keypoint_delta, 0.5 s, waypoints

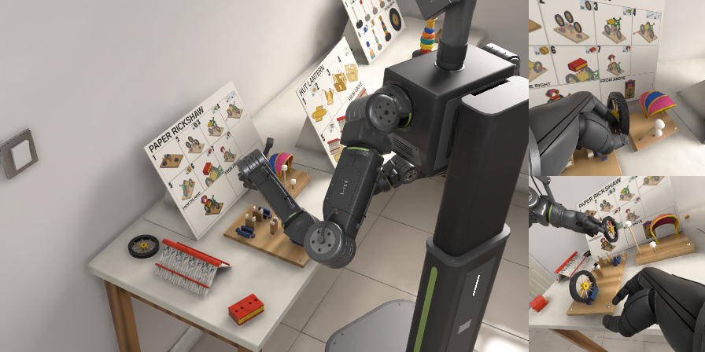R 222 1131 1338, -46 43 -78, -82 15 56, 10, tips 13 24 104, 13 55 105, 5 37 62, -8 34 55, -18 33 50. L 8 1063 1396, 61 66 44, 76 -33 -56, 0, tips 13 -31 104, 13 -48 105, 6 -38 52, -9 -36 47, -18 -35 43. Base. Camera 1984, 0 60 80, 100 0 0

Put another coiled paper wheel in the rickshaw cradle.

R500500500504499497496501502t501500500i500500500m500500499r500500500l500500499 L504550460505477523504482517t501487495i502513495m500500500r500501500l500500500 B500500500
